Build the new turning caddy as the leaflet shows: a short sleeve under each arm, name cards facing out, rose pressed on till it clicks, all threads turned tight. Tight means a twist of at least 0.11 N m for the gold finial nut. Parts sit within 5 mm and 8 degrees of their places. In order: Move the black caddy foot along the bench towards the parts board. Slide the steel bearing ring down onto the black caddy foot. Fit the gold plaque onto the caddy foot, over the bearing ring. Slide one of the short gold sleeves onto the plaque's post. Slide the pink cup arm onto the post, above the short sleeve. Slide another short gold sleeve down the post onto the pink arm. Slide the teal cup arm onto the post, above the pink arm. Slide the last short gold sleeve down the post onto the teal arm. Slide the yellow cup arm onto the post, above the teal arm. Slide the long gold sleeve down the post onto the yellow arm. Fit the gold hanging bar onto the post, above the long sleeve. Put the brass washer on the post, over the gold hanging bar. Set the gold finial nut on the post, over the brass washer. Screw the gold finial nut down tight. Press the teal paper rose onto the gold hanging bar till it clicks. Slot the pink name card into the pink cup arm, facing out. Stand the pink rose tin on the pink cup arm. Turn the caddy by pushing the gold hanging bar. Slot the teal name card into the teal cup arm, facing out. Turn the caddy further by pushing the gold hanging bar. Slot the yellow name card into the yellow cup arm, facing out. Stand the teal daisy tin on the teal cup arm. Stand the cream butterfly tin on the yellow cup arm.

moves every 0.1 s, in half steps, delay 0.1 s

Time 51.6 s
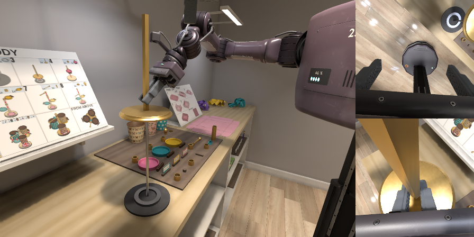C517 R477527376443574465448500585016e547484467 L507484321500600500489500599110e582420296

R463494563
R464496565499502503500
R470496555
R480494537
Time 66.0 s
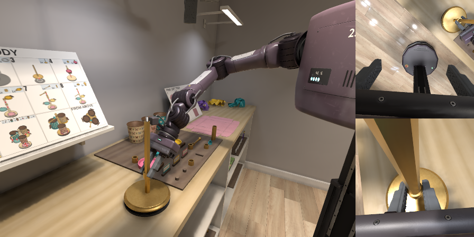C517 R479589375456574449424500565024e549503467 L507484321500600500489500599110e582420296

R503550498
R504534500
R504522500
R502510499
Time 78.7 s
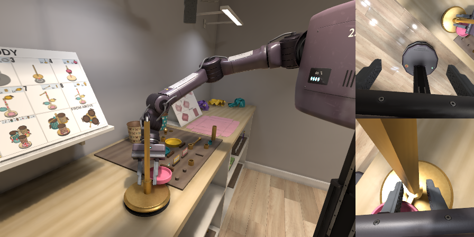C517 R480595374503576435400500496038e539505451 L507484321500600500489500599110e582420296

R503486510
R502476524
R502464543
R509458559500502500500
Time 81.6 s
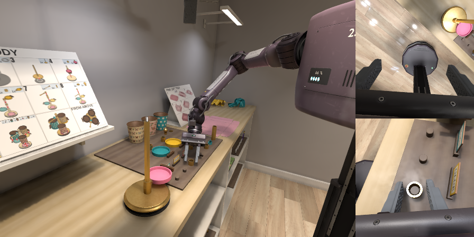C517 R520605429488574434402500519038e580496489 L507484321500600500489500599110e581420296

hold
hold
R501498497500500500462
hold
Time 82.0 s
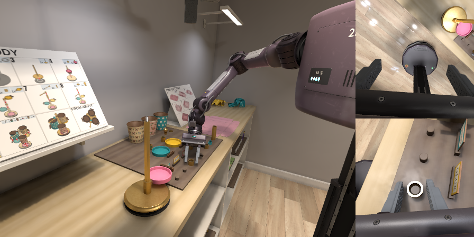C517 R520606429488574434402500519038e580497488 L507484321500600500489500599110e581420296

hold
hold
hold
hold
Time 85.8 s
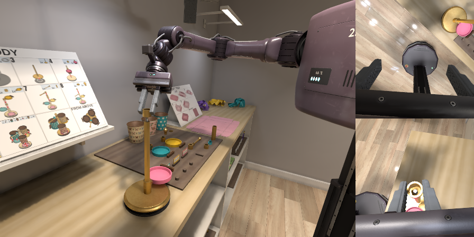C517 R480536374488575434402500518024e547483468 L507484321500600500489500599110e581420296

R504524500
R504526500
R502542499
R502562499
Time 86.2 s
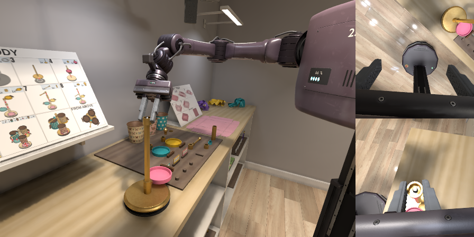C517 R480542374488574434402500518024e547485468 L507484321500600500489500599110e582420296

R503580498
R503590498
R502594499
R503594498
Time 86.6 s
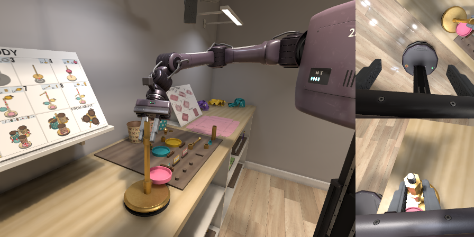C517 R480559374488574434402500518024e547492466 L507484321500600500489500599110e581420296

R504592500
R504588500
R503570498
R503552498
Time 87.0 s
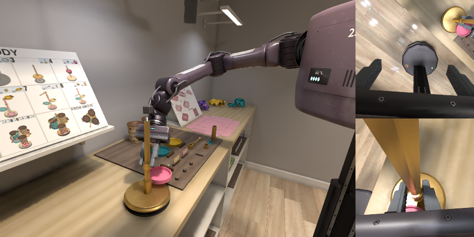C517 R480580374488574434402500518024e545501463 L507484321500600500489500599110e582420296

R503534501
R502522499
R503510498
hold
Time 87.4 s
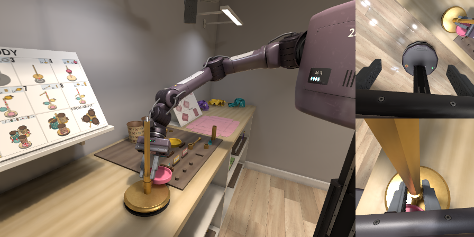C517 R480589374488574434402500518024e545505460 L507484321500600500489500599110e582420296

hold
R503500501502500499514
hold
hold
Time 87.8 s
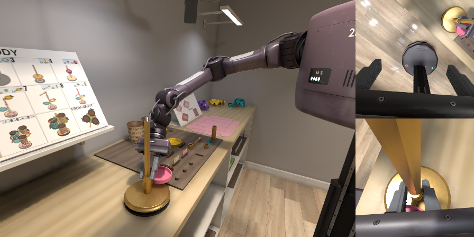C517 R480589374488574434402500518024e545505460 L507484321500600500489500599110e582420296

hold
hold
hold
R504496502
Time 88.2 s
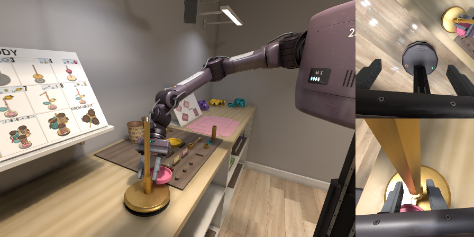C517 R480590374488575434402500519038e545505460 L507484321500600500489500599110e581420296

R505492513
R508486530
R511478551
R513474574500502500500
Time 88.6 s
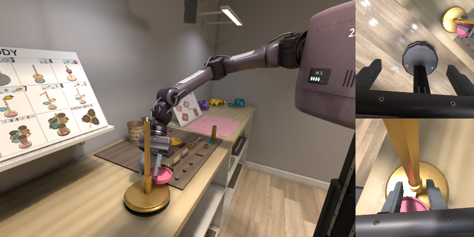C517 R481588379488575435402500519038e546504463 L507484321500600500489500599110e582420296

R513476590500506500500
R509480599500510500500
R503484600500512500500
R496492600500516500500
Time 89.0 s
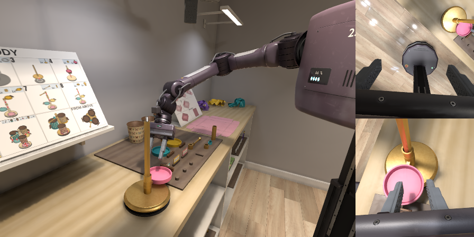C517 R482583400484575436403500524038e555499474 L507484321500600500489500599110e582420296

R491500603500522500500
R486508603500526500500
R482514601500528500500
R480518600500530500500
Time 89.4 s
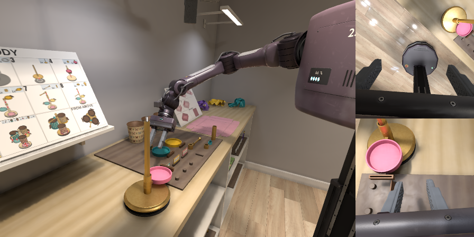C517 R479584423473574439409500541038e565497481 L507484321500600500489500599110e581420296

R478518601501530502500e514496508
R478518601501530502500e510500506
R478516601500530500500
R481516594500530500500
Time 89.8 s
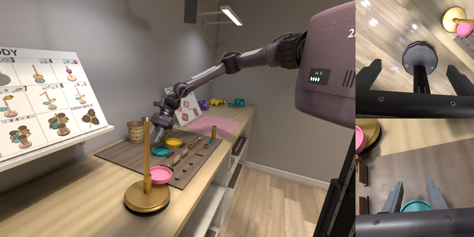C517 R474589446459574447421500561038e570497484 L507484321500600500489500599110e581420296

R483514582500526500500
R490510562501518502500
R494504538501512502500
R498502520502508499500
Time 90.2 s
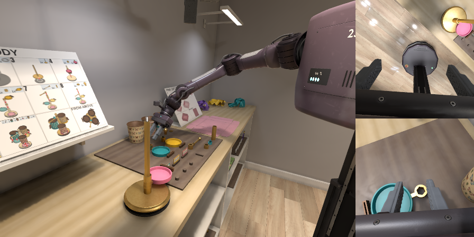C517 R470592463451574454432500573038e571498484 L507484321500600500489500599110e582420296

hold
hold
hold
hold
R501508497
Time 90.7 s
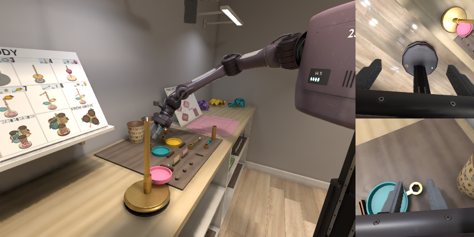C517 R470592465450575456434500575038e571499484 L507484321500600500489500599110e582420296

R499518494
R495532491
R492538491499500503500
R495534491
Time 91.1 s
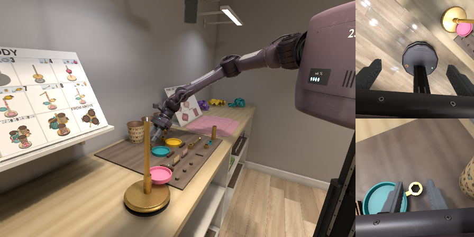C517 R469597464450575456434500575038e568501483 L507484321500600500489500599110e582420296

R499522494
R502510496
R503500498
hold
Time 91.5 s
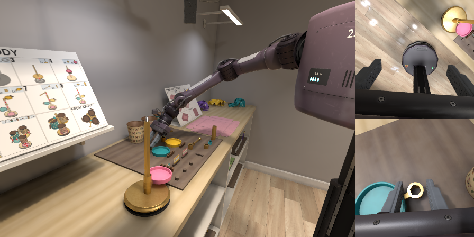C517 R468603463450574456434500575038e566505480 L507484321500600500489500599110e582420296

hold
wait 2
R502498499500500500462
hold
hold
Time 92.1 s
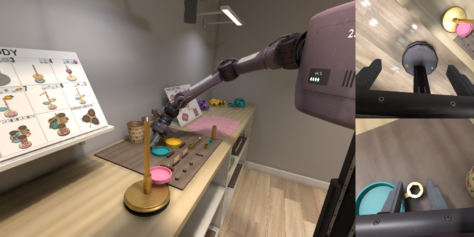C517 R468603463450574456434500575038e566505480 L507484321500600500489500599110e582420296

hold
hold
hold
hold
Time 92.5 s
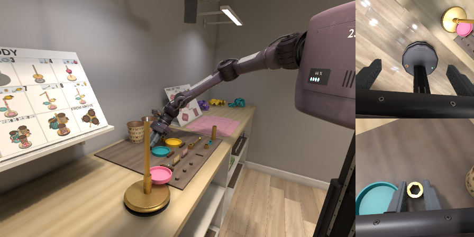C517 R468603463450574456434500575026e566505480 L507484321500600500489500599110e582420296

hold
R503492498
R503480498
R502462496
R505442493
R507428477500504500500
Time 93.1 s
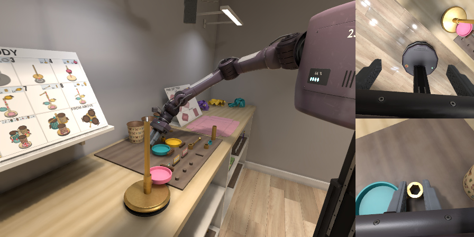C517 R468600463449574456434500575026e567503482 L507484321500600500489500599110e582420296

R513426455500508500500
R518428436500512500500
R520432423500514500500
R521436418499514498500
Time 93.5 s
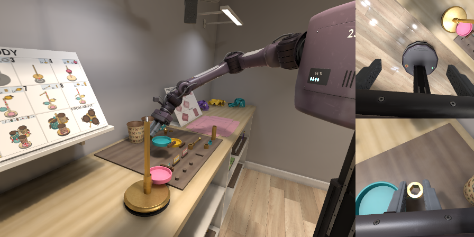C517 R470583454447574459439499579026e575495487 L507484321500600500489500599110e582420296

R522436420499514498500
R522436420500514500500
R522436420500514500500
R524438419500514500500
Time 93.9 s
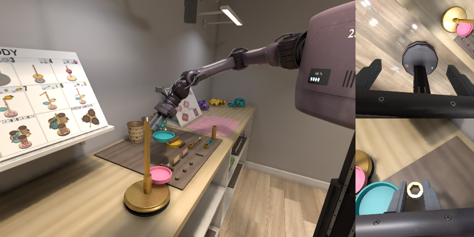C517 R474569437443574466448499586026e580492489 L507484321500600500489500599110e581420296

R524436419500514500500
R523436417500514500500e469494490
R521438418500514500500e456492484
R521438418500514500500
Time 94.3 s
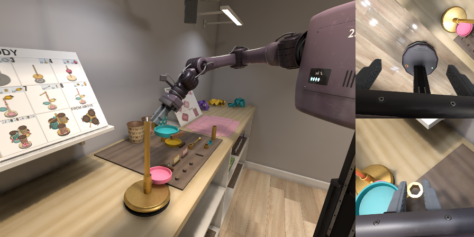C517 R480555419439574472458499591026e577490488 L507484321500600500489500599110e581420296

R522438420499514498500
R522436420499514498500
R524436419500516500500
R523440424500514500500
